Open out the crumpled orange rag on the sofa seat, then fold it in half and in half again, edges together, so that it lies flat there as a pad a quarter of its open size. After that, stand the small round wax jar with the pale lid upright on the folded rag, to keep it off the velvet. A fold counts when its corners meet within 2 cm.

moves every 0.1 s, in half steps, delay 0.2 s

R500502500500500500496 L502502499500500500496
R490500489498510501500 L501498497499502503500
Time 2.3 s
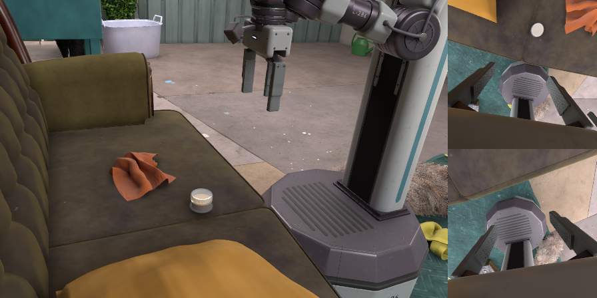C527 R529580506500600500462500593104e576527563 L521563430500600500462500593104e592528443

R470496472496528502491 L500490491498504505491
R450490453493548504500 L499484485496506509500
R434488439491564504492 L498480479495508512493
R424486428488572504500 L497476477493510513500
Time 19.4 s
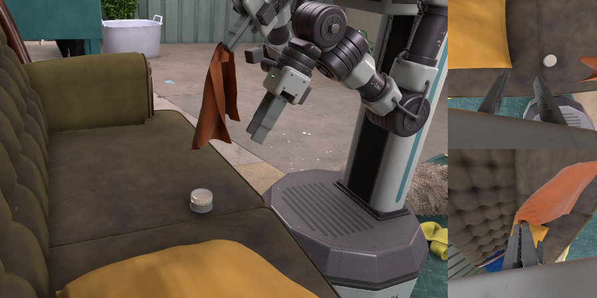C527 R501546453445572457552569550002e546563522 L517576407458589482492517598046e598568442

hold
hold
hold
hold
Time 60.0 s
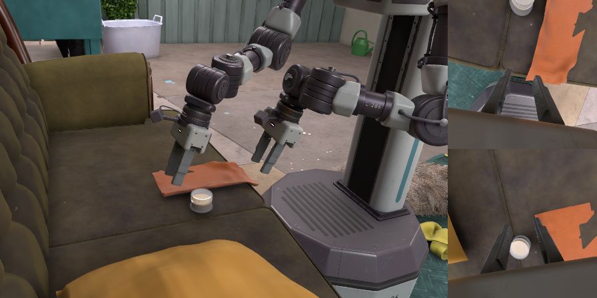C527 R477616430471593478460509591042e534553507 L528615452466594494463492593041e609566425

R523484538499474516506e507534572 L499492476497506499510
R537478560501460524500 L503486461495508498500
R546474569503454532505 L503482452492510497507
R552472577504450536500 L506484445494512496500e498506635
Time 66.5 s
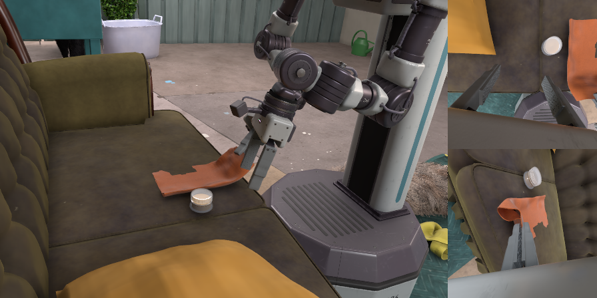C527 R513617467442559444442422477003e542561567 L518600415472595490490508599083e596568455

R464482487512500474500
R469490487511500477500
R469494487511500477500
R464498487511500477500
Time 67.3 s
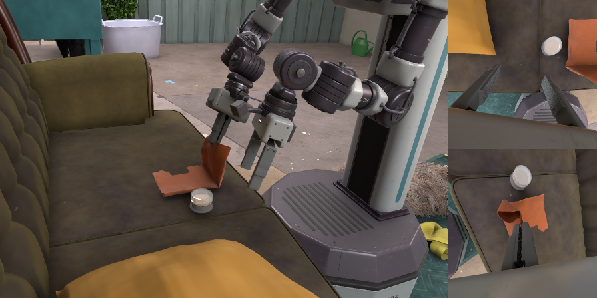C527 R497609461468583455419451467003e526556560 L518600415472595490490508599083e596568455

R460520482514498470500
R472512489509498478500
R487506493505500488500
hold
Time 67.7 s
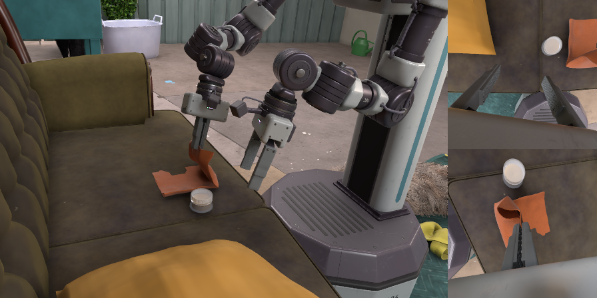C527 R488612457487592462411472463003e516551544 L518601415472596490490508599083e596567455

hold
R501502502
hold
hold
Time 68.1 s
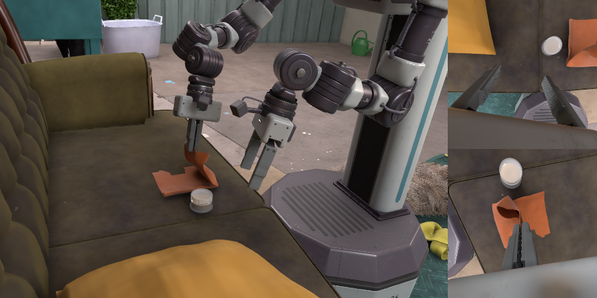C527 R486612456491593465410478463003e513548539 L518600415472595490490508599083e596567455

hold
hold
R501502502
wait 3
R491512496502500495500
R479524490504500489500
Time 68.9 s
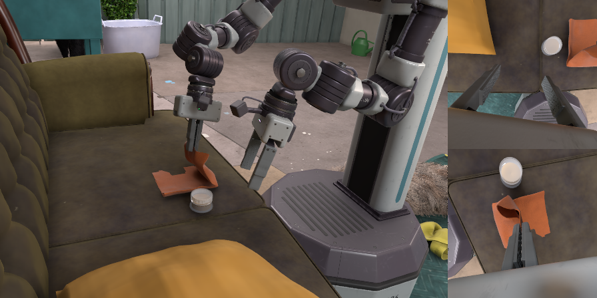C527 R486612457491593465410477463003e513549540 L518601415472595490490508599083e596567455

R470536486506500486500
R464542482507500483500
R462544483507500483500
R463544485508500485500
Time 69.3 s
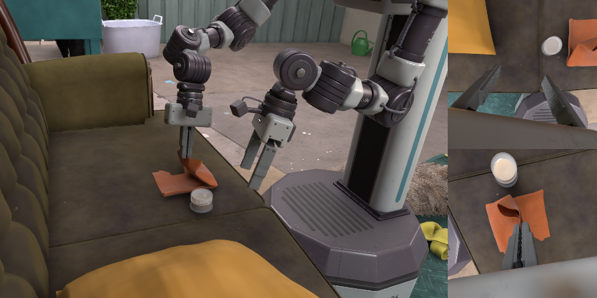C527 R482618455499595467409486462003e511546534 L518601415472595490490508599083e596567455

R472538489505500488500
R476530492504502494500
R471524492e496448420
R464518491501502502500e500460437
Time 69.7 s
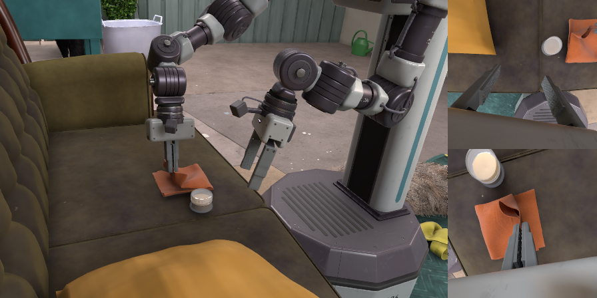C527 R475626451509595471408497461003e506536517 L518601415472595490490508599083e596567455

R490522498503500496500
R513522507505500493500
R514514506
hold
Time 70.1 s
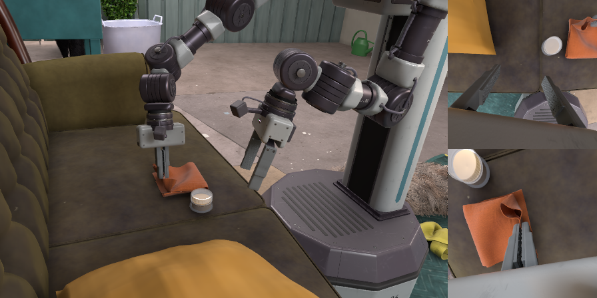C527 R471629450510595472408499462003e506528505 L518601415472595490490508599083e596568455

hold
hold
R502502504499500498510
R499502503498500501505
R496500500499500503512e501504506
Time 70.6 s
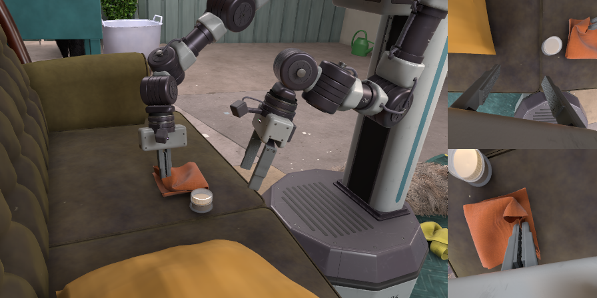C527 R472630450511596473408500462003e506528505 L518601415472595490490508599083e596568455

R492494497498500505500e503510510
R492494497498500505519e504516516
R489494496498500505500e504516516
R492496497497500504510e505516515
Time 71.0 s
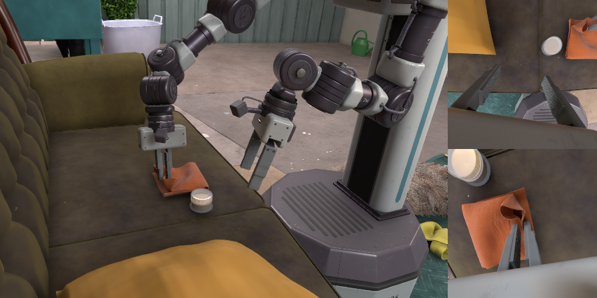C527 R471630450510596472408498462013e507530506 L518600415472595490490508599083e596567455

R490494498497500504500e503512514
R493496499498500505500e501508511
R488498495497500508500e501506506
R482498491496500509500
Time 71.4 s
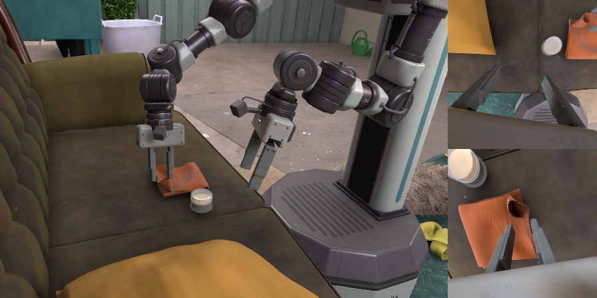C527 R469628450507595471408495462032e508533509 L518600415472595490490508599083e596567455

R475498490493500513500
R469496487493500517500
R470488488493500517503
R472476489495500516507
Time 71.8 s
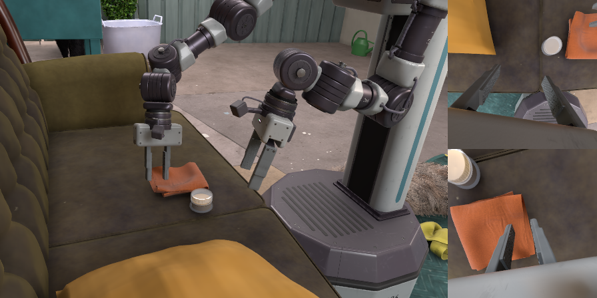C527 R466628448501595468408488462032e508535510 L518601415472595490490508599083e596567455

R480462492494500514500
R489454496495500512503
R495450498496500509500
R498458501
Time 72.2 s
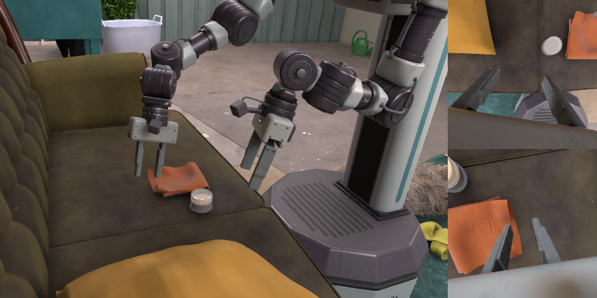C527 R460623446491593465410477462039e510539516 L518601415472596490490508599083e596567455

R500474500499500503500
hold
hold
hold
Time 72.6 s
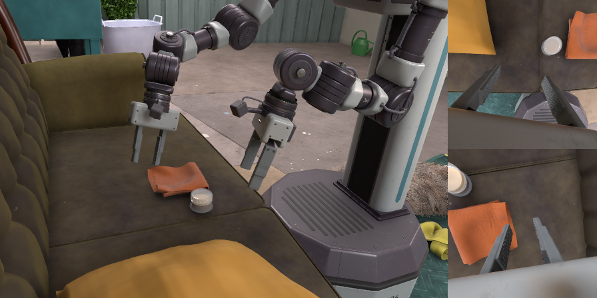C527 R459615446487592463411472463042e511542521 L518601415472595490490508599083e596567455

R503502501500514496505
R505504502501530488512
R508506503503546483500
R509506504504554480520
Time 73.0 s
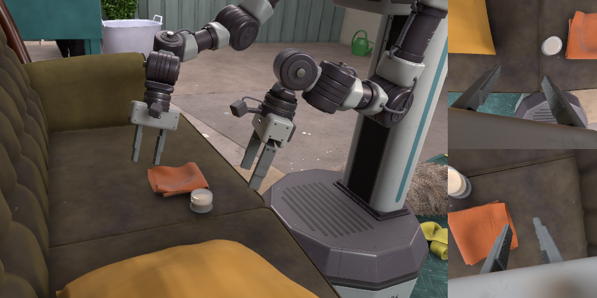C527 R460615446486592464407475472042e512543520 L518601415472595490490508599083e596567455

R512506505504562480500
R510506506504564482527
R509506504504566482500
R510506506505568484525
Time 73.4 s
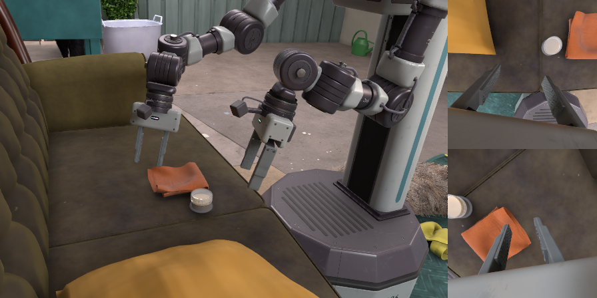C527 R461616447486595471401487505048e515545517 L518601415472595490490508599083e596567455

R512506505504568485500
R512506505504568487515
R511506504504566489500
R511506504504566491510
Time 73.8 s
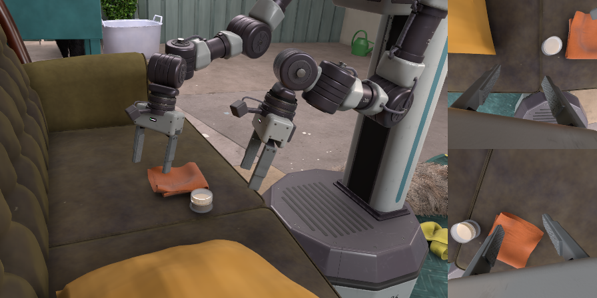C527 R463617448486597480413498550078e520547513 L518601415472595490490508599083e596567455

R509508504504564494500
R507512505504558494505
R506520504503546496500
R504526503502532499500
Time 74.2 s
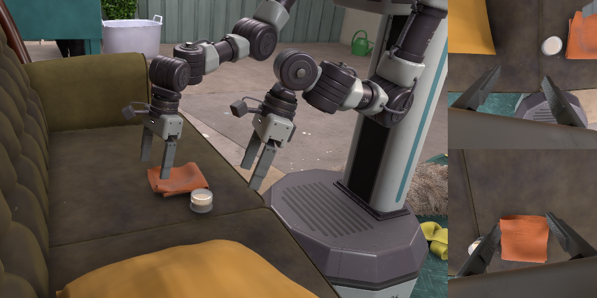C527 R465618449486599491448501585094e524547509 L518601415472595490490508599083e596567455

R503534501502516499500
R503538501502506499500
R502536499
R503530501
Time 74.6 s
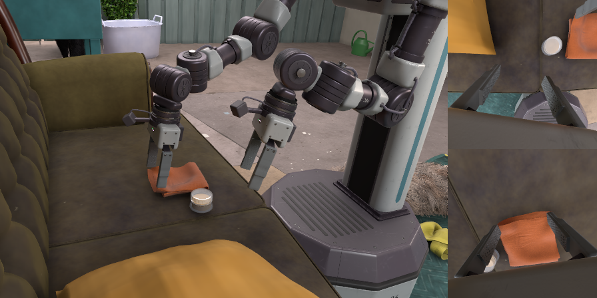C527 R466623449486599494461500592094e524546506 L518601415472595490490508599083e596567455

R504516503
R509508504
R512504505
R510500506
